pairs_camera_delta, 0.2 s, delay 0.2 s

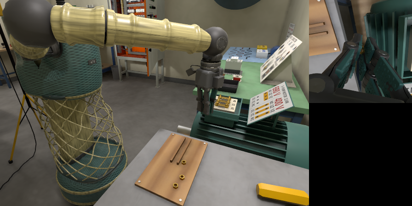R 187 17 650, 2 90 44, 82 -27 51, 8. Base. Camera 420, -3 -90 -44

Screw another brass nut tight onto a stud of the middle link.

position x=+57 y=-49 z=+66 rotation rx=-0.7 ry=-23.5 rz=-11.9 grip=-8 | base forward=+0 left=+0 turn_left=+0.0
